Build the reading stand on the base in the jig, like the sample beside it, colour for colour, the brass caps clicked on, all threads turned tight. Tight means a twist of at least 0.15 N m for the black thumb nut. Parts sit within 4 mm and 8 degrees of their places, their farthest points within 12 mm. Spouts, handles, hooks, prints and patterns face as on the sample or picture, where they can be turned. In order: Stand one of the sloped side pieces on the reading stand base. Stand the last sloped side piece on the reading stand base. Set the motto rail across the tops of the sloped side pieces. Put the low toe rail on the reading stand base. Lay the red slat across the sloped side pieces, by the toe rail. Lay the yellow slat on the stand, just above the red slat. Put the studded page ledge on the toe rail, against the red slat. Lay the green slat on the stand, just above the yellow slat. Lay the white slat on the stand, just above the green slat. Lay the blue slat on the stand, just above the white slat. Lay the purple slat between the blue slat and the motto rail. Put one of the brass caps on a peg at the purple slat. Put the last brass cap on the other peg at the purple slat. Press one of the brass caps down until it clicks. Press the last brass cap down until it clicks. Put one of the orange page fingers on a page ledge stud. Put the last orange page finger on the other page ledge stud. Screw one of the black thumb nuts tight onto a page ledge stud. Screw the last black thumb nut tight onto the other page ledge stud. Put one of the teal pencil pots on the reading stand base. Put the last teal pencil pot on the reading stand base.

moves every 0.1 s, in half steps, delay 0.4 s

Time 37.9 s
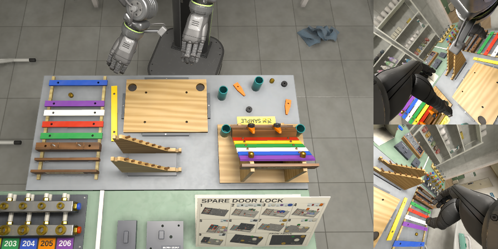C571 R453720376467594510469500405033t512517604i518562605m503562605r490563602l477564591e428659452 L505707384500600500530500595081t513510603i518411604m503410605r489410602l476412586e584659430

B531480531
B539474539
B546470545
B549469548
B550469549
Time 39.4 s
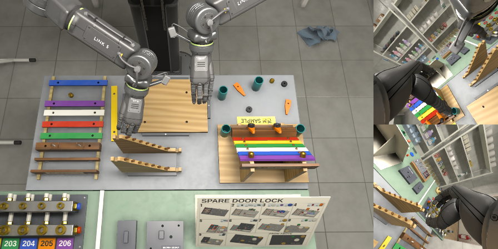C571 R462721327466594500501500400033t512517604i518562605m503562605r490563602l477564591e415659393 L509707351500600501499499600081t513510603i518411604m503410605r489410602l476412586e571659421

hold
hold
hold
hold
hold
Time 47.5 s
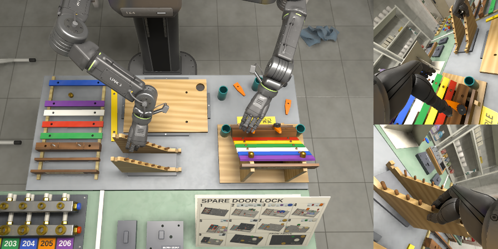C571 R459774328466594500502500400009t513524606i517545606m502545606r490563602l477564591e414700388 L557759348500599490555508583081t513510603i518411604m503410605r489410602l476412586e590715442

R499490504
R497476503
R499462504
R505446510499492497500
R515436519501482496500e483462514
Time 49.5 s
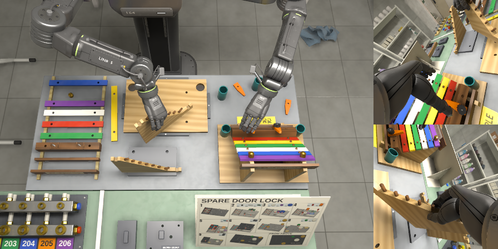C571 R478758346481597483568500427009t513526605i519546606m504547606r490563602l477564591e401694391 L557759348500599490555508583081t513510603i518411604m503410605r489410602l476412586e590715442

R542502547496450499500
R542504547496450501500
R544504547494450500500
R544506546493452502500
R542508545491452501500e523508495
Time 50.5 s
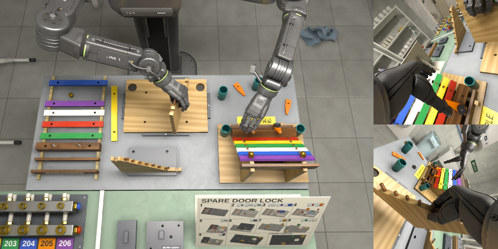C571 R496760362496595470598498482009t513526605i519546606m504547606r490563602l477564591e403696390 L557759348500599490555508583081t513510603i518411604m503410605r489410602l476412586e590715442

R512520516
R504512508
hold
hold
hold
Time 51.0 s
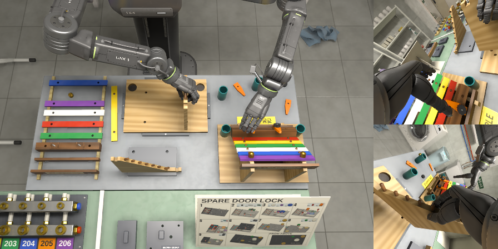C571 R503764368500594466600500501009t513526605i519546606m504547606r490563602l477564591e409699389 L557759348500599490555508583081t513510603i518411604m503410605r489410602l476412586e590715442

hold
R499500504
R499504504
R499508504502500501500
R499512502
R499514502504502501500
R501514503
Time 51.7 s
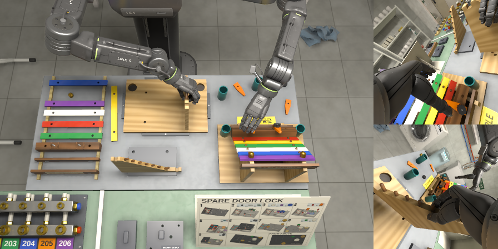C571 R503766369500594466600500501009t513526605i519546606m504547606r490563602l477564591e410699389 L557759348500599490555508583081t513510603i518411604m503410605r489410602l476412586e590715442

R501512504504502499500
R499508504
R499504504
R497500501500500500500
hold
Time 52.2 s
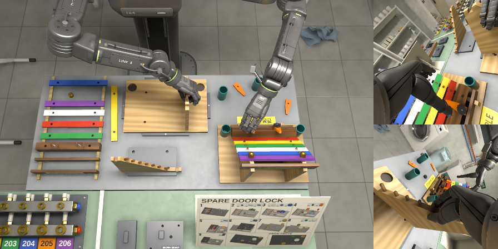C571 R504768369499595468600501500009t513526605i519546606m504547606r490563602l477564591e410701388 L557759348500599490555508583081t513510603i518411604m503410605r489410602l476412586e590715442

hold
hold
R497498503
R497498503502500501500
hold
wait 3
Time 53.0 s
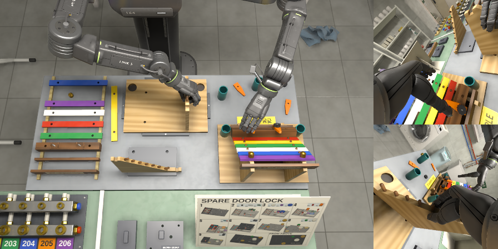C571 R504769369500595469600501500009t513526605i519546606m504547606r490563602l477564591e411702388 L557759348500599490555508583081t513510603i518411604m503410605r489410602l476412586e590715442

hold
R497500503
R497502503
R497506503
R499506504
R499506504
R499506504
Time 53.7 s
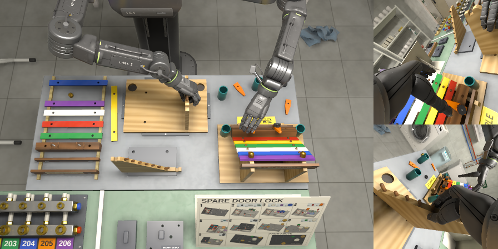C571 R504769369499595470600501500009t513526605i519546606m504547606r490563602l477564591e411702388 L557759348500599490555508583081t513510603i518411604m503410605r489410602l476412586e590715442

hold
hold
hold
hold
R497498503t501520493m500495498r500494500l500494500
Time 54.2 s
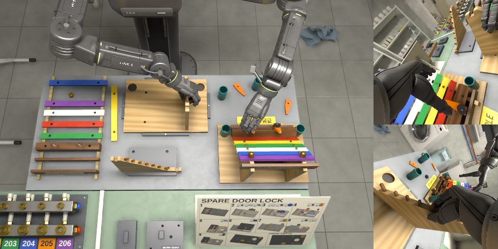C571 R504771369499595470600501500009t513526605i519546606m504547606r490563602l477564591e411703388 L557759348500599490555508583081t513510603i518411604m503410605r489410602l476412586e590715442

Rt504535483i498481491m500491495r500489500l500488500
R497496503t507545471i497474485m500487492r500484500l500484500
Rm501486492r500483500l500483500
R497498501t507543472i498473485r500487499
Rr501492496l502494499
R497502501r502490496
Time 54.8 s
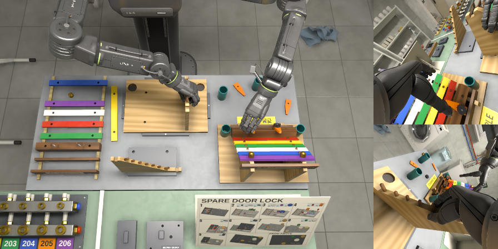C571 R504771369499595470600501500008t513527605i517547606m503548606r490555603l476556592e411703388 L557759348500599490555508583081t513510603i518411604m503410605r489410602l476412586e590715442

R499504502
R499508502r502493497l501497499
R499510502
R499514502
R497514503
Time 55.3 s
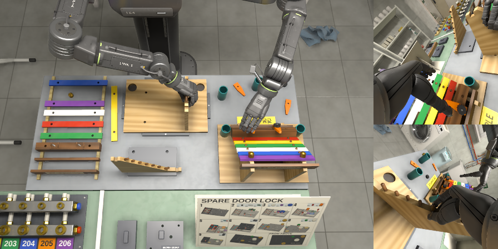C571 R503771369499595469600501501007t513526605i518545606m501546605r489546603l476545592e411703388 L557759348500599490555508583081t513510603i518411604m503410605r489410602l476412586e590715442

R497514503
R499514504
R499514504e509506499
R499514504
R497516501t506545472i498476486l500497499
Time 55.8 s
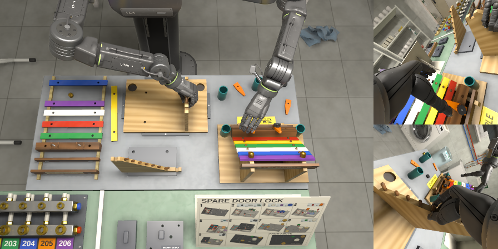C571 R503772369499595469600501501007t513526605i518545606m501546605r489546603l476545592e411704387 L557759348500599490555508583081t513510603i518411604m503410605r489410602l476412586e590715442

R497516501500502500500
hold
hold
R496510499m503489494r501492496l503496499
R496506499
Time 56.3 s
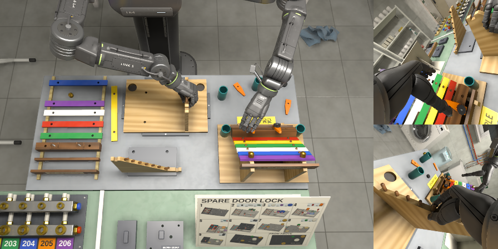C571 R504773369499595469600501501007t512526605i517545606m501545605r489546603l475545592e412704387 L557759348500599490555508583081t513510603i518411604m503410605r489410602l476412586e590715442

R496504499
R497500501
hold
hold
hold
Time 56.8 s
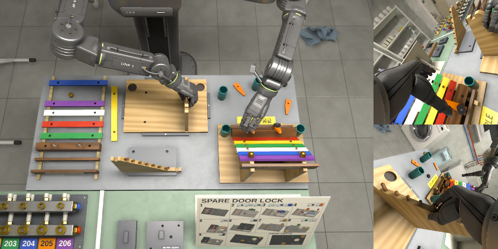C571 R504773369499595469600502501007t512526605i517545605m501545605r489545603l475545592e412704387 L557759348500599490555508583081t513510603i518411604m503410605r489410602l476412586e590715442

R498502499t505537481i499481490m503491495r501494498l501497499
R498504499t501514497i500493498m501497499r500498499l500499500
Rt500499500i500501500m500501500r500501500l500501500
R497502501t500499500i500501500
R497496503t500499499i500502499m499502499r500502500l500501500
R498488506t500499500i500502500m499503500r500503500l500502500
R498468512t500497499i500507500m499506500r500504499l500507500
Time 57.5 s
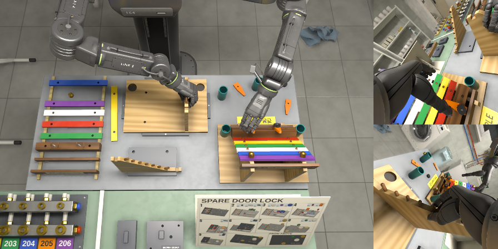C571 R504773369499595469600501501010t512524606i518546606m501546605r489546603l475545593e412704387 L557759348500599490555508583081t513510603i518411604m503410605r489410602l476412586e590715442

R498448520t500494499i500511500m500510500r500510499l500512500
R492424533501504498500t500493499i500513500m501511500r500511500l501515499e487450515
R485408541501510498500t500496500m502510501r501507500l501510499e481438521
R466408542503522497500r500506500l501507499e466432527
R447420534505534497500m502502500r501504500
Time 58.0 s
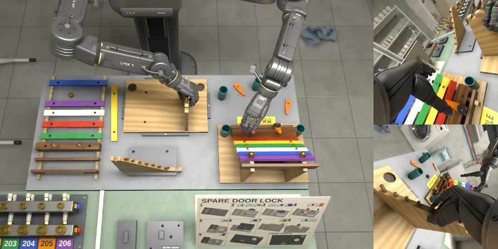C571 R504771370499595469600501500018t512521605i517551606m500551605r489550602l476550593e411703388 L557759347500599490555508583081t513510603i518411604m503410605r489410602l476412586e590715442

R432438508507542498500
R429456480507548498500m501500500
R433470454507550498500
R440480437507552498500
R448486427506552500500e485490508
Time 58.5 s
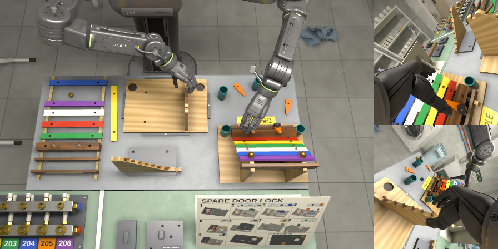C571 R497754376496596472599500485034t512516605i517562606m503562605r490562602l477565592e404690393 L557759348500599490555508583081t513510603i518411604m503410605r489410602l476412586e590715442

R453490422504552499500
R456492419502552501500
R459494418502552501500
R461496416501552503500
R464500415501550504500
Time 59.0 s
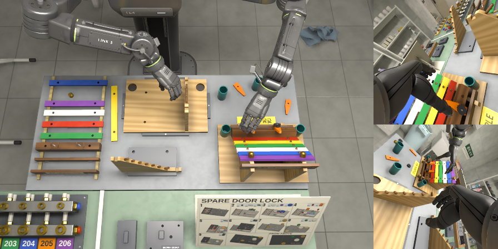C571 R485750365488597479588500452034t512516605i517562606m503562605r490562602l477565592e398687395 L557759348500599490555508583081t513510603i518411604m503410605r489410602l476412586e590715442

R465500413499550504500e534504492
R467502412499550504500e540506492
R469502413496552505500
R471504413496552505500
R471506413496552507500
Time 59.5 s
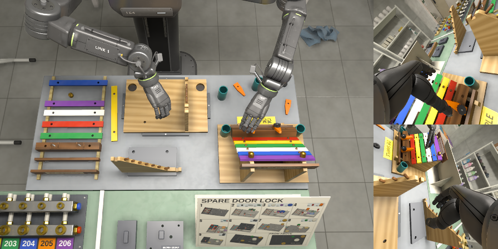C571 R479749350482597485569502428034t512516605i517562606m503562605r490563602l477565592e399688394 L557759348500599490555508583081t513510603i518411604m503410605r489410602l476412586e590715442

R471508413494550506500
R473510414493550508500
R473512412493550508500
R474516410493548508500
R471522411493542508500e581582484
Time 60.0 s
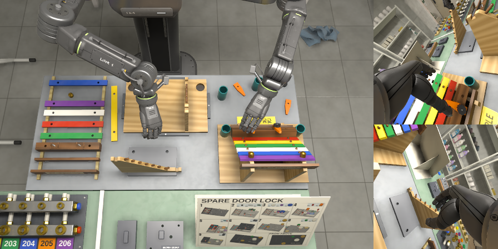C571 R473750332474596492540503408034t512516605i517562606m503562605r490563602l477565592e408690392 L557759348500599490555508583081t513510603i518411604m503410605r489410602l476412586e590715442

R471532426493532508500e565586487
R471540447494522506500e544580487
R476538469e521560492
R481528486e509542492
R490516497
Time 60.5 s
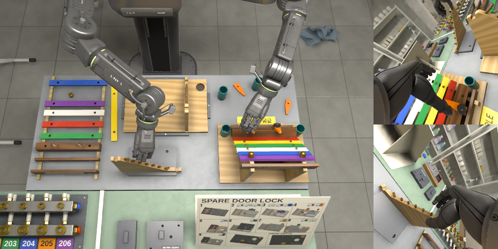C571 R468753314468595498509501400034t512516605i517562606m503562605r490563602l477565592e422699389 L557759348500599490555508583081t513510603i518411604m503410605r489410602l476412586e590715442

R494508500500500500500
hold
hold
hold
hold
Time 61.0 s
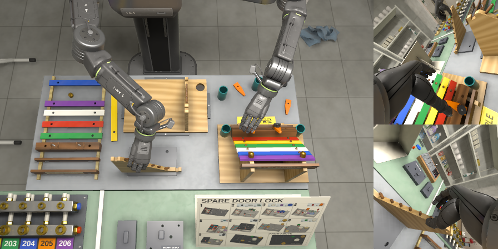C571 R464759309466594499501500400034t512516605i517562606m503562605r490563602l477565592e426710387 L557759348500599490555508583081t513510603i518411604m503410605r489410602l476412586e590715442

R494504505
R492510504
R489522503e490524497
R484530503e483532495
R480542502e479542493
R478548503
R478550503
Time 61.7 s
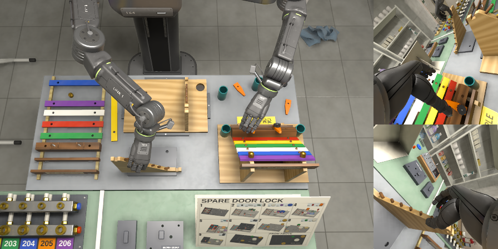C571 R464760309466594499502500400034t512516605i517562606m503562605r490563602l477565592e425711387 L557759348500599490555508583081t513510603i518411604m503410605r489410602l476412586e590715442

R479546502
R484536503
R487524502
R491514503
hold
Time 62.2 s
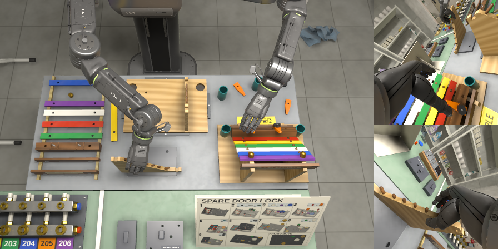C571 R461768309466594499502500400034t512516605i517562606m503562605r490563602l477565592e421717386 L557759348500599490555508583081t513510603i518411604m503410605r489410602l476412586e590714442

R497502503
hold
hold
hold
Rt502514500i500490500m500489500
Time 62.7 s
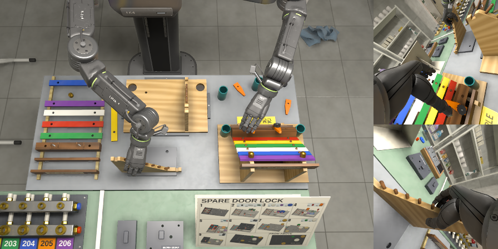C571 R459773309466594499502500400034t512516605i517562606m503562605r490563602l477565592e419720385 L557759348500599490555508583081t513510603i518411604m503410605r489410602l476412586e590714442

Rt502515500i501492501m500491502
Ri501492501m500490501
Ri500490499m500492499
Rm500493498
Rt500505499i499491498m501490496
Rt500508498i499489497m501488495
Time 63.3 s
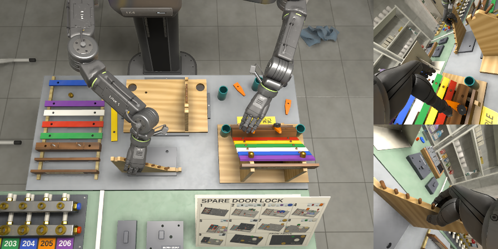C571 R459773309466594499502500400015t514527605i518555606m503554607r490563602l477565592e419720385 L557759348500599490555508583081t513510603i518411604m503410605r489410602l476412586e590714442

Rt500512496i499487496m501487494
Rt500516494i499489496m501487493
Rt500519494
Rt500524491m500491494
hold
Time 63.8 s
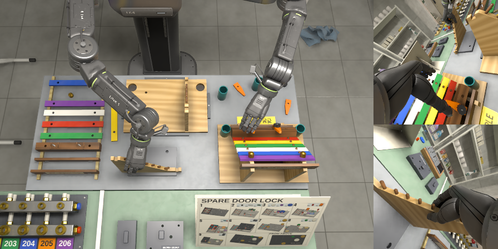C571 R459773309466594499502500400009t514526606i518547606m503547606r490563602l477565592e419720385 L557759348500599490555508583081t513510603i518411604m503410605r489410602l476412586e590714442

hold
R497494503
R497488503e503490503
R497476503
R496464505500498500500
R486456519501492498500
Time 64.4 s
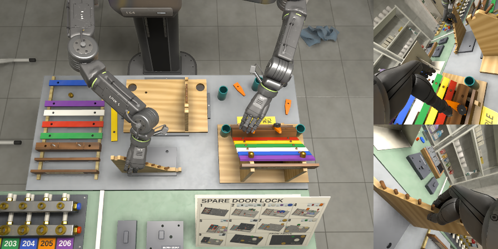C571 R459773309466594499502500400008t513525605i517546606m506546605r490563602l477565592e419720385 L557759348500599490555508583081t513510603i518411604m503410605r489410602l476412586e590714442

R475454534501484496500
R464460547502474494500
R462470555504464493500
R464478562505456491500
R467484563505452491500e393478521
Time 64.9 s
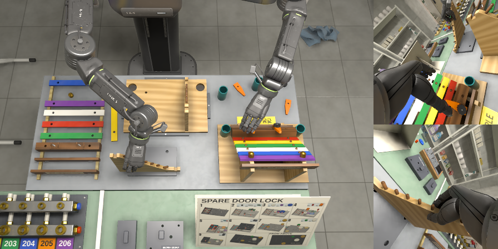C571 R458768310466594499504500400008t513525605i517546606m506546605r490563602l477565592e418716386 L557759348500599490555508583081t513510603i518411604m503410605r489410602l476412586e590715442

R471486564505450491500e397482526
R473488567504450493500
R476490568504450493500
R480490569502450494500
R485492569502450494500
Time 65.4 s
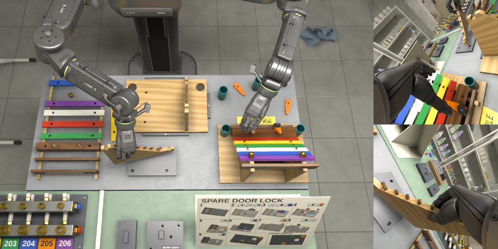C571 R452764320472596492529501404008t513526605i517546606m506546604r490563602l477565592e397710387 L557759348500599490555508583081t513510603i518411604m503410605r489410602l476412586e590715442

R488492570499448496500
R493492569499448496500
R497494570499448496500
R501496570499448497500
R504496568498448499500
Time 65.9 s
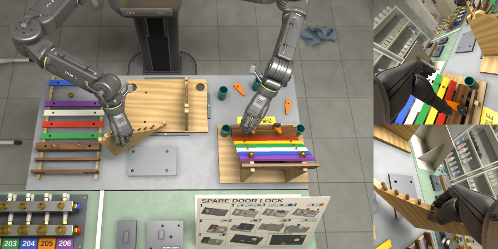C571 R448762333480597484562500421008t513526605i517546606m506546604r490563602l477565592e377709394 L557759348500599490555508583081t513510603i518411604m503410605r489410602l476412586e590715442

R508496568496448499500e465498525
R510496568496450499500e472500521
R514498567496450501500e476500517
R517500566495450503500
R522500564493450502500
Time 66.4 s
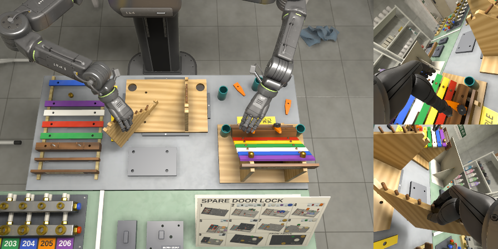C571 R449761345487597478583499444008t513526605i517546606m506546604r490563602l477565592e368710399 L557759348500599490555508583081t513510603i518411604m503410605r489410602l476412586e590715442

R524502562493450502500
R527502561493452502500
R530506558492458504500
R532512552493466502500
R530518545495476503500
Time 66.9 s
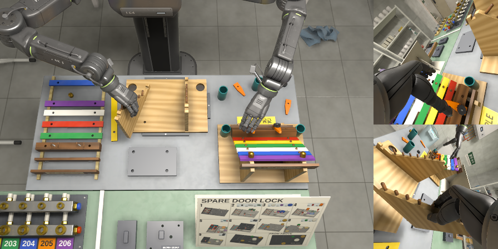C571 R452761357494595471597498475008t513526605i517546606m506546604r490563602l477565592e364710402 L557759348500599490555508583081t513510603i518411604m503410605r489410602l476412586e590715442

R519520531497486501500
R510518520
R503512509500496500500
hold
hold
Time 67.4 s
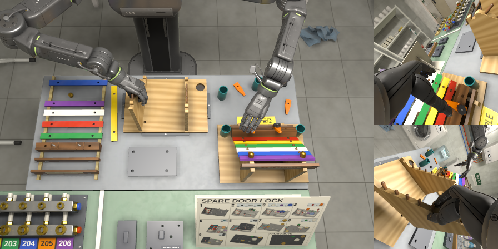C571 R458763367500594466600500500008t513526605i517546606m506546605r490563602l477565592e364712402 L557759348500599490555508583081t513510603i518411604m503410605r489410602l476412586e590715442

hold
hold
hold
hold
hold
hold
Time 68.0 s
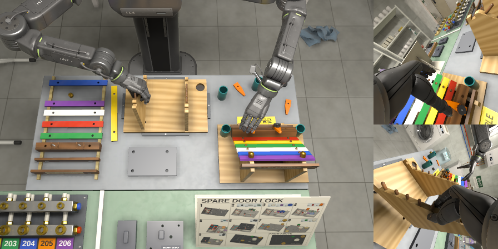C571 R460765368501594466600500502008t513526605i517546606m506546605r490563602l477565592e365713401 L557759348500599490555508583081t513510603i518411604m503410605r489410602l476412586e590715442

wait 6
R499500504
R499502502
R501506503501500503500
R502510501503500503500
R504512501505500504500
R504514501505500504500e511500491
R503512503e511496493
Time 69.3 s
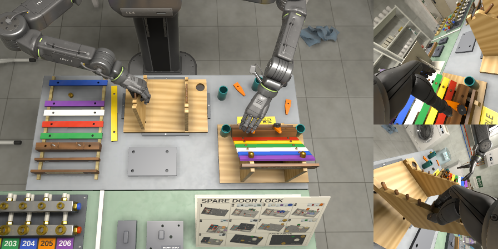C571 R460766368501594466600500502008t513526605i517546606m506546605r490563602l477565592e365713401 L557759348500599490555508583081t513510603i518411604m503410605r489410602l476412586e590715442

R501508503
R499504502
hold
hold
hold
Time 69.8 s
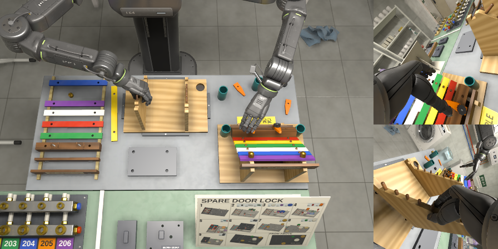C571 R461768368499595468600502502008t513526605i517546606m506546605r490563602l477565592e367713399 L557759348500599490555508583081t513510603i518411604m503410605r489410602l476412586e590715442

R499498502502500501500
R499500502
R499502502501498503500
hold
R497504503
R497506503
R497506503
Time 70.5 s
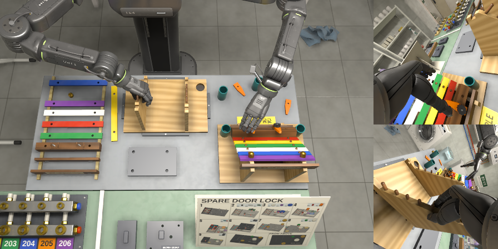C571 R461769368498595469600503502008t513526605i517546606m506546605r490563602l477565592e368713399 L557759348500599490555508583081t513510603i518411604m503410605r489410602l476412586e590715442

R499506502
hold
R499504502
R497504503
hold
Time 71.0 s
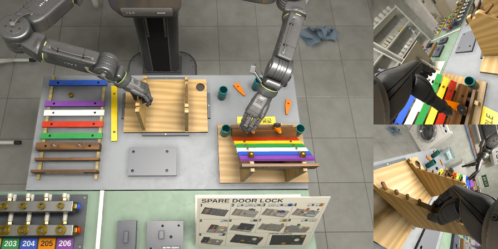C571 R461770368498595469600503503008t513526605i517546606m506546604r490563602l477565592e368714399 L557759348500599490555508583081t513510603i518411604m503410605r489410602l476412586e590715442

hold
R497502503
hold
R499498504
R499494504
R499492504
hold
R497492501498502499500
hold
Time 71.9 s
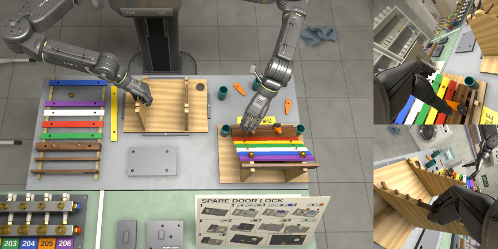C571 R461770368498595469600503503008t513526605i517546606m505546604r490563602l477565592e368714399 L557759348500599490555508583081t513510603i518411604m503410605r489410602l476412586e590715442

hold
R499496504498500499500
hold
hold
R497498501
